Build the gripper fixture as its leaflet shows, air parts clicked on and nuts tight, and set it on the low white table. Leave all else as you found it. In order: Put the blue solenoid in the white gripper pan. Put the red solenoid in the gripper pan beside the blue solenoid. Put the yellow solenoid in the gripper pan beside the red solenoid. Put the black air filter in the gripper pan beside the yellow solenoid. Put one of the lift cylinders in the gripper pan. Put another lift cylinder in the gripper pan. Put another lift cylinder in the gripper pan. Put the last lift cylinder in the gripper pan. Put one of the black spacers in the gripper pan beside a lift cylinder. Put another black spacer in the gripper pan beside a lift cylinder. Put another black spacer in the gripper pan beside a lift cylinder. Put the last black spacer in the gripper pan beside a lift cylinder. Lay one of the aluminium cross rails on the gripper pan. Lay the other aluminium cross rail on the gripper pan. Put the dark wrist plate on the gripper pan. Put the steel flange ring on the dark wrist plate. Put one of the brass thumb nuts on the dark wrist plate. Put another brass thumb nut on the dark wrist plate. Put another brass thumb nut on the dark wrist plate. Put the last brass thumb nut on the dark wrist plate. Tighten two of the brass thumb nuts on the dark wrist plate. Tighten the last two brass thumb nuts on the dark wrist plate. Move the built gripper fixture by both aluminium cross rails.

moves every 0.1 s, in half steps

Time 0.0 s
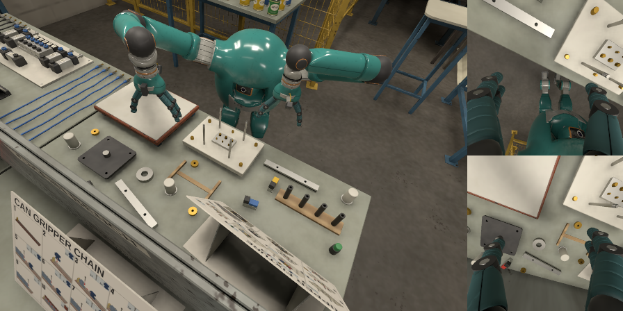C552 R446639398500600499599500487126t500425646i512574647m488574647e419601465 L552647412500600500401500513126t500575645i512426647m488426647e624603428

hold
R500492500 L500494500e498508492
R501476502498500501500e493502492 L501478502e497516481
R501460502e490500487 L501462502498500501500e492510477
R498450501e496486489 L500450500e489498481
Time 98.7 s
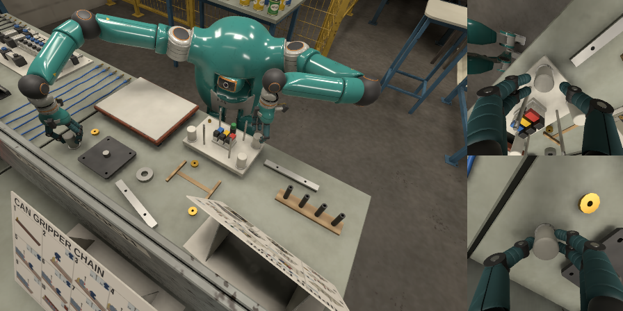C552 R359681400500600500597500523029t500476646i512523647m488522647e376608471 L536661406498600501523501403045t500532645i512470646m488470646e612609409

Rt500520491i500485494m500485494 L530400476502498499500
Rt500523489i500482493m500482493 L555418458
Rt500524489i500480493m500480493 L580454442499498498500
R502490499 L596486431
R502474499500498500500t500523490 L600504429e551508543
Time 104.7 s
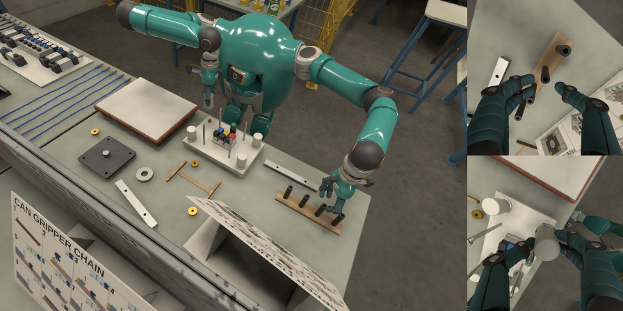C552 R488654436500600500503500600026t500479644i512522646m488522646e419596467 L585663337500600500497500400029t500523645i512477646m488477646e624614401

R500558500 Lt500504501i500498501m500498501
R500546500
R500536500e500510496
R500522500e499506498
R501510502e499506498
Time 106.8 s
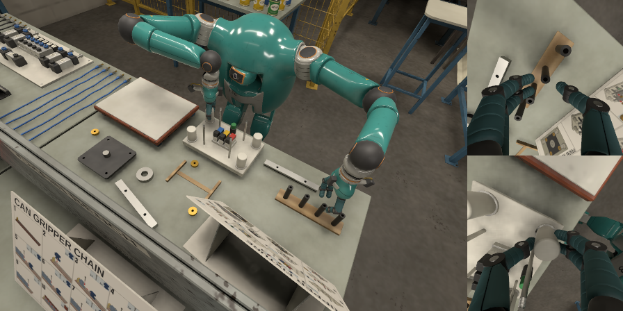C552 R489670434501600501503499600026t500478644i512522646m488522646e420604463 L585663337500600500497500400034t500526645i512475647m488475647e624614401

R501512502
R500512500
R500510500
R500510500
R500512500t500522491i500479492
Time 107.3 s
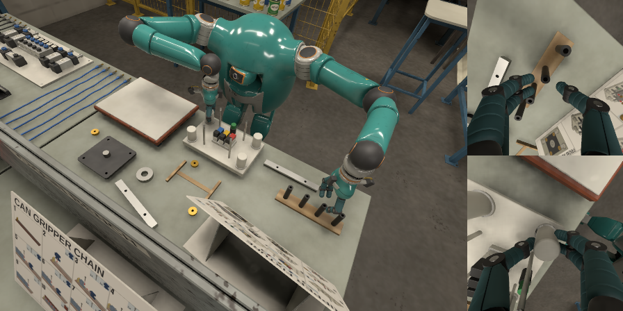C552 R489672434501600501503499600026t500479644i512522646m488522646e419605462 L585663337500600500497500400034t500526645i512475647m488475647e624614401

R500516500502500499500
R500520500
R500524500t500523490i500481494
R499500498500500500500
hold
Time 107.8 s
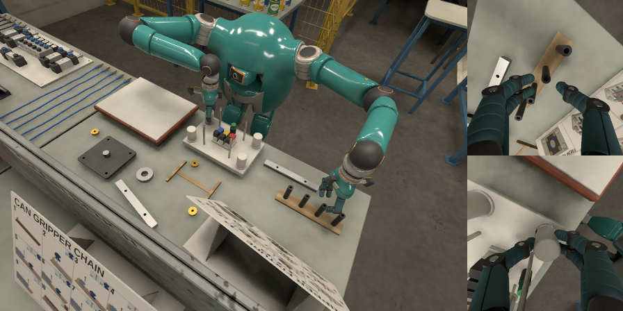C552 R489672434501600502503498600026t500479644i512522646m488522646e419605462 L585663337500600500497500400034t500526645i512475647m488475647e624615401

hold
R500502500 L500498500
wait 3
R500498500
R500494500
R500492500
hold
hold
R500500500
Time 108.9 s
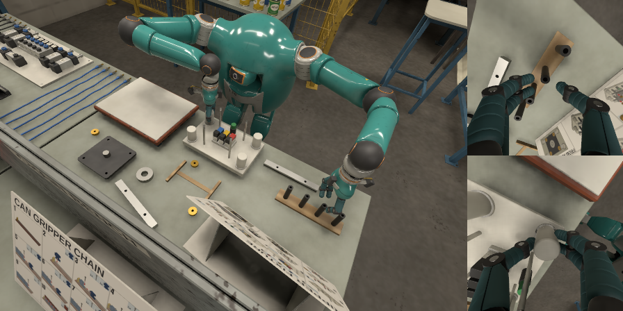C552 R489672434501600502503498600027t500478644i512522646m488522646e419605462 L585663337500600500497500400034t500526645i512475647m488475647e624615401

hold
hold
hold
Rt500515495i500488496m500488496 L501520497t500495500i500505500m500505500
Rt500502500i500498500m500498500 L504540495
Rt500499500i500501500m500501500 L503546496t500495500
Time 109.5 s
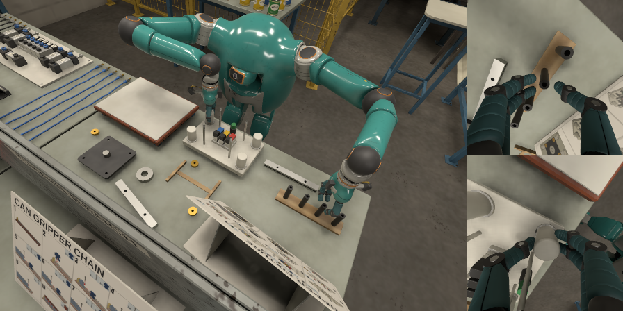C552 R489672434501600502503498600029t500477645i512523647m488523646e419605462 L586669336500600500497500400026t500522645i512479647m488479647e624616401

Rt500498500i500502500m500502500 L501542497t500495499i500505499m500505499
Rt500497500i500503500m500503500 L500532500t500499500i500501500m500501500
Rt500494500i500506500m500506500 L500518500
Rt500493500i500507500m500507500
Ri500505500m500505500 L500502500
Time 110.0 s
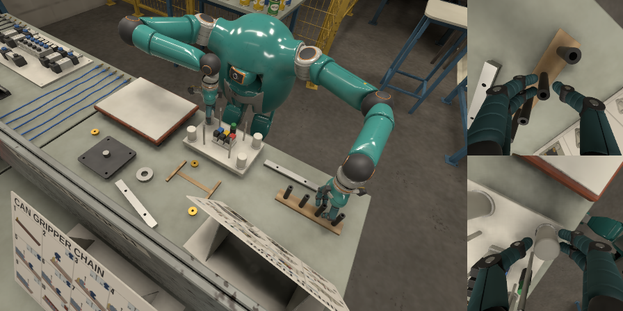C552 R489672434501600502503498600042t500470645i512530647m488529647e419605462 L586675336500600500497500400023t500520645i512481647m488481647e624619401

Ri500502500
hold
R500498500 Lt500496500i500505500m500505500
R500482500t500500501 Lt500495500
R499460498 Li500505500m500506500
R494442497 Lt500495500i500506500m500506500
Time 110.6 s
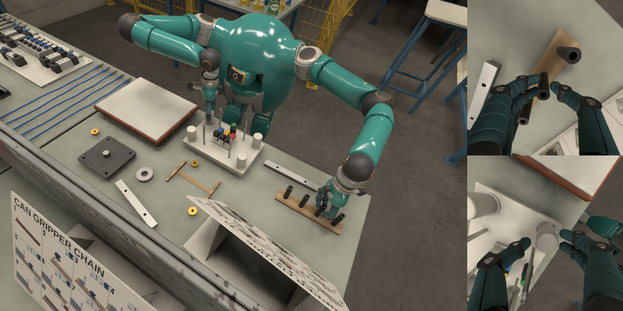C552 R488666434501600502503498600045t500469646i512531647m488531647e419603463 L586675336500600500497500400013t500516645i512485647m488486647e624619401

R483432494 Lt500495500i500505500m500506500
R460428481 Li500506500m500506500
R436432471 Lt500501500i500506500m500501499
R418450463498500501500 Lt500497499i500502499m500503498
R408470457 L499498498t500493497i500503498m500505497
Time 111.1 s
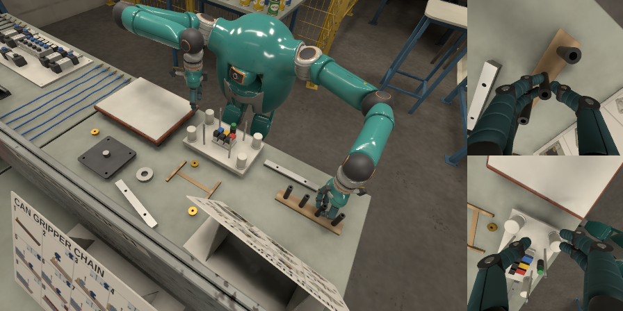C552 R472650427501600501503499600045t500469646i512531647m488531647e414597472 L586675336500600500497500400009t500515646i512490647m488488647e624619401

R407484456 L499484498t500491497m500506498
R413490459e482504526 L500466500499502498500i500504498
R424498466e485504522 L501448502499508498500
R437504473e491506512 L498430501500520500500t500494498
R457512480 L490410506500538500500
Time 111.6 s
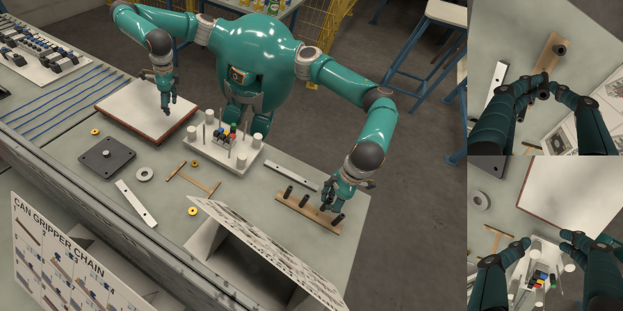C552 R451649417501600501503499600045t500469646i512531647m488531647e409599478 L586661336500600499486499401007t500513646i512489647m488488647e623615401

R476524490498500501500 L475406516502554499500
R490520494 L448412534502562499500
R497514499 L422430550500566500500
L406456561500568500500
L398476568502570499500e476488490
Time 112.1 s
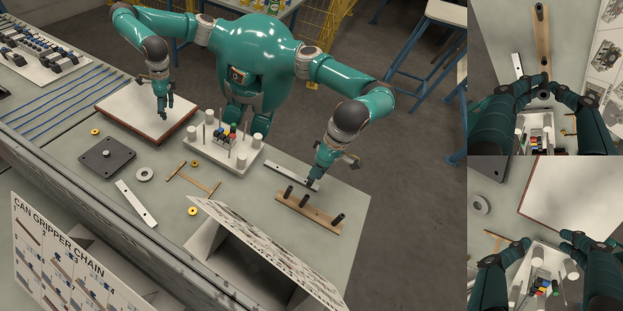C552 R449653416500600500503500600045t500469646i512531647m488531647e408601479 L567642349500600499431499427007t500513646i512489647m488488647e618609399

L396486569503568501500e469478490
L395488570503568501500e460480486
L393490571501570502500t500493497i500505498m500507498
L395490570501568502500t500494497m500506498
L396486569501568502500
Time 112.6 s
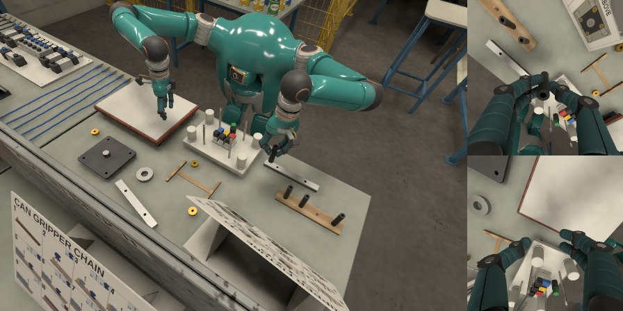C552 R449653416500600500503500600045t500469646i512531647m488531647e408601479 L538639368500600499401499485007t500513645i512489647m488489647e606605395

L396486569502568499500
L396488569502568499500
L395488570501568502500
L395488570501568502500
L396486569501568502500
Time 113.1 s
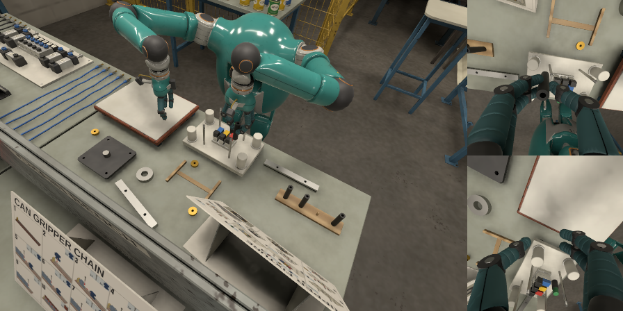C552 R449652416500600500503500600045t500469646i512531647m488531647e408601479 L509635387500600500413500549007t500513645i512489647m488489647e581604392

L403488565500564500500
L409492559500558500500
L422498553501552502500
L435504543501544502500
L455514530500532500500e477444524
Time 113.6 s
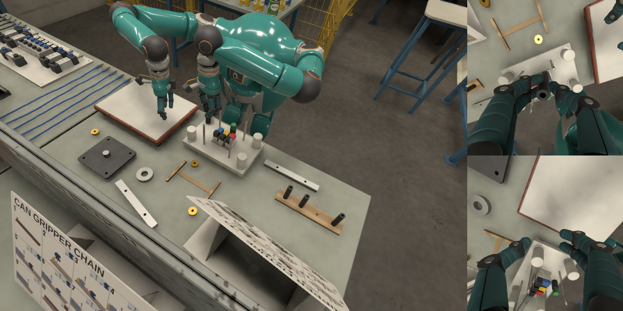C552 R449653416500600500503500600045t500469646i512531647m488531647e408601479 L487635402500600501447499585007t500513645i512489647m488489647e558603396

L473524517500522500500e495450516
L490518506499510503500
L498518501t500494498
hold
hold
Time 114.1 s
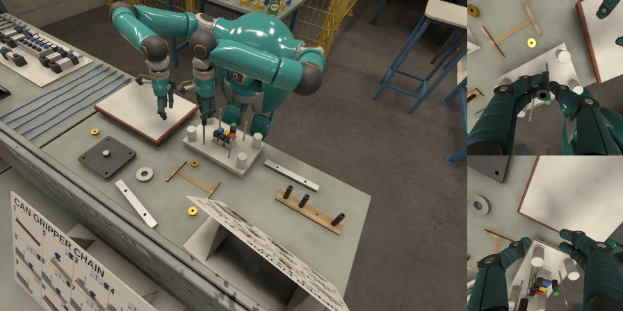C552 R449652416500600500503500600045t500469646i512531647m488531647e408601479 L485639403500600500453500588007t500513645i512489647m488489647e558597398

hold
L498502508496500497500
L495504512494500494500
L496504509
L497504504
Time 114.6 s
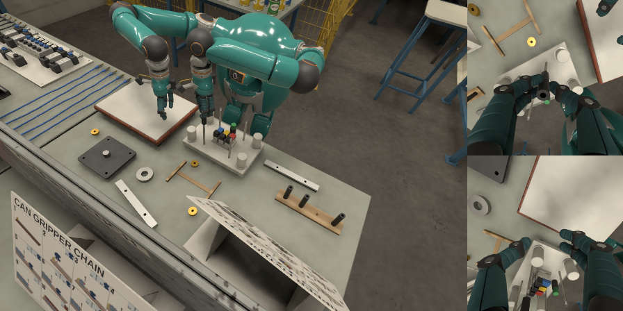C552 R449652416500600500503500600045t500469646i512531647m488531647e408601479 L484639405502600498453503588007t500513645i512489647m488489647e556597399

hold
hold
hold
L500502500
L502506499
L502508499
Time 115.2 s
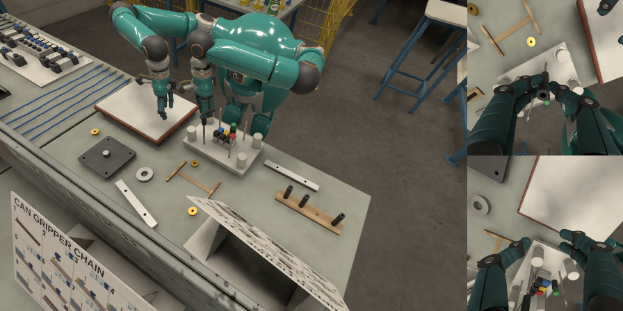C552 R449652416500600500503500600045t500469646i512531647m488531647e408601479 L484640405502600498453503588007t500513645i512489647m488489647e556597399

L500510500
L501510502
L501510502
L500508500
L499510498
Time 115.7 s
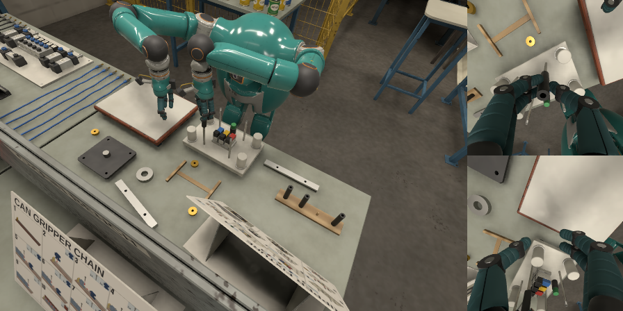C552 R449652416500600500503500600045t500469646i512531647m488531647e408601479 L484643405502600498453503588007t500513645i512489647m488489647e556598398

L500510500
L500510500
L500510500
hold
hold
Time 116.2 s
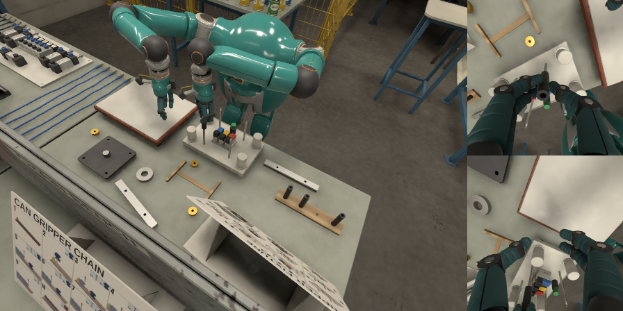C552 R449652416500600500503500600045t500469646i512531647m488531647e408601479 L484645405502600498453503588007t500513645i512490647m488489647e556600398

hold
L500514500
L500532500
L500552500
L501564502
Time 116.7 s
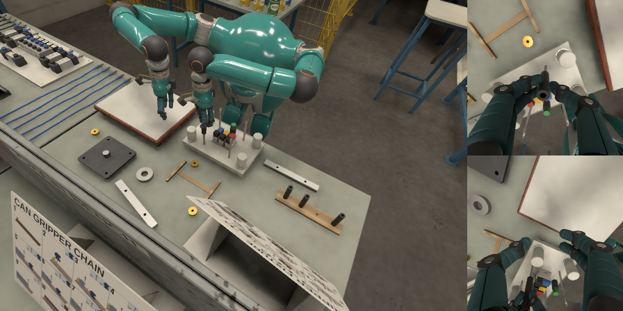C552 R449653416500600500503500600045t500469646i512531647m488531647e408601479 L484654405502600498453503588007t500513645i512490647m488489647e556603397

L501568502t500493497m500507497
L501562502t500492497i500506498
L501550502t500491497m500508497
L501540502
L503526501t500492497
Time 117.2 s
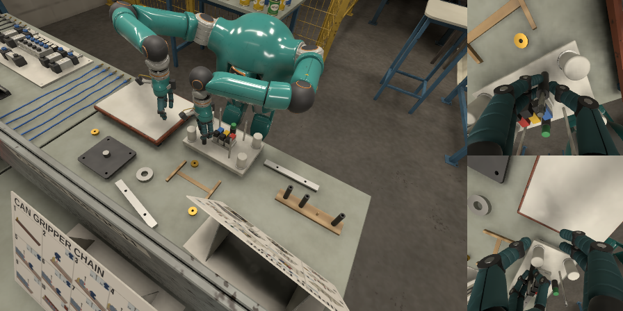C552 R449653416500600500503500600045t500469646i512531647m488531647e408601479 L484668405502600498453503588006t500513645i512489647m488489647e557611395

L503514501i500507497
hold
hold
L500500500
hold
hold
hold
L500500500
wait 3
Lt500494498i500504498m500505498
Lt500498499i500501499m500502499
Lt500501500i500499500m500499500
Lt500502500i500498500m500498500
Lt500504500i500497500m500497500
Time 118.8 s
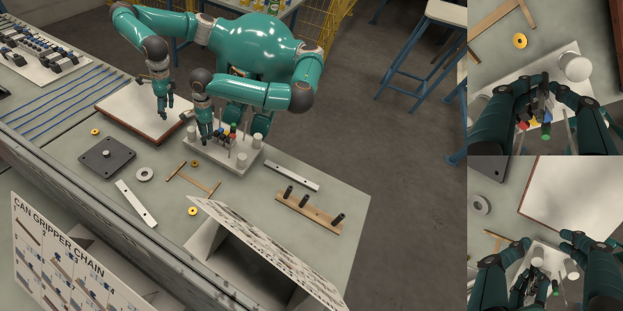C552 R449652416500600500503500600045t500469646i512531647m488531647e408601479 L484668405502600498453503588009t500514645i512488647m488487647e556612395

Lt500505500i500495500m500495500
Lt500512500i500486500m500487500
Lt500509500i500488500m500489500
Lt500507500i500492500
hold
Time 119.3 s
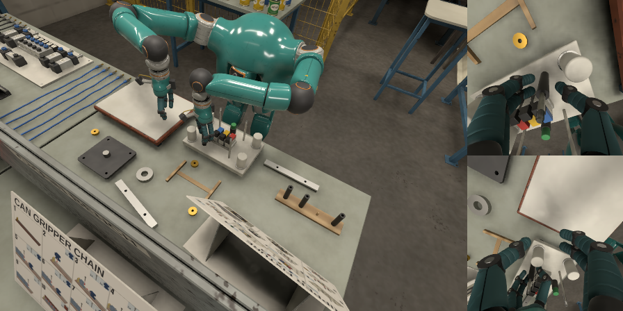C552 R449652416500600500503500600045t500469646i512531647m488531647e408601479 L484668405502600498453503588033t500525646i512475647m488476647e556612395

L500496500
L501482502500496500500
L503462501500490500500
L502440499500476500500
L500418500500460500500
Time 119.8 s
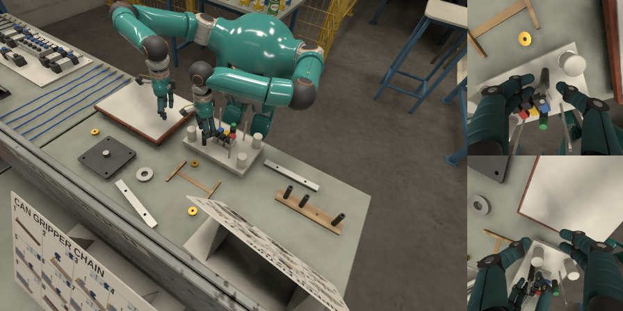C552 R449652416500600500503500600045t500469646i512531647m488531647e408601479 L484660405503600498445503583034t500526646i512475647m488475647e557608396

L499396498501446502500
L506388494501438502500
L526392481500436500500
L551412465500436500500e548430512
L577458448500436500500e580452499
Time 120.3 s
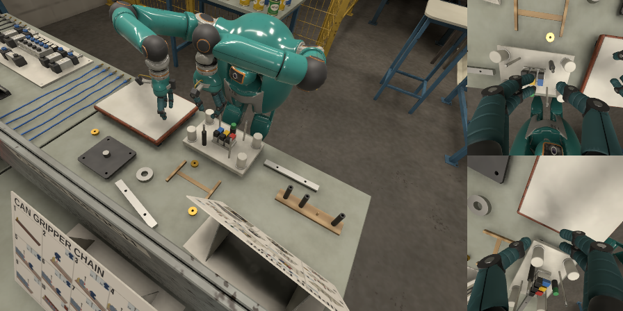C552 R449653416500600500503500600045t500469646i512531647m488531647e408601479 L490633401502600500408502540034t500526646i512475647m488474647e562591399

L593498437500434500500e595488486
L599524431500434500500
L599530431500436500500
L600536433500436500500
L597534435500436500500
